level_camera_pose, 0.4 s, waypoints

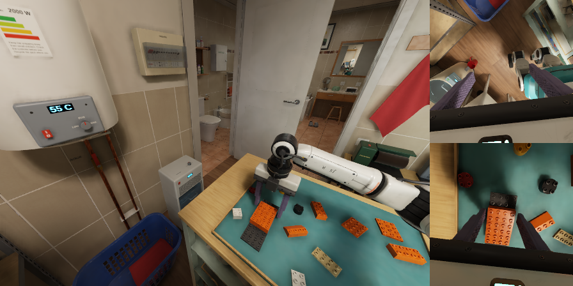R 196 460 350, 0 100 0, 78 0 -62, 73. L -330 176 -37, 0 100 0, 94 0 34, 128. Base. Head -20 29. Camera 500, 0 48 88, 100 0 0
R549615338500600500578500438073 L418544241500600500594500534128 B500500500 E500500

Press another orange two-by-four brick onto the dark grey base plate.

R561607333500600500582500442073 E501500
